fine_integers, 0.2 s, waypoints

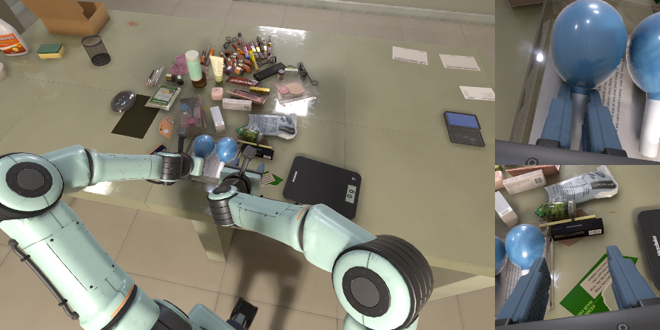R 360 256 130, 78 26 -57, 32 -95 0, 60. L 340 438 28, 58 20 -79, 32 -95 0, 16. Camera 15 38 750, 46 30 -83, 54 -84 0
35983,25642,13010,-26274,-4281,-13719,6000,34012,43837,2783,-28371,-4688,-9684,1613

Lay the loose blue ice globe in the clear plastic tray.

36015,25636,13015,-26274,-4283,-13719,6000,34012,43835,2682,-28355,-4707,-9680,3013
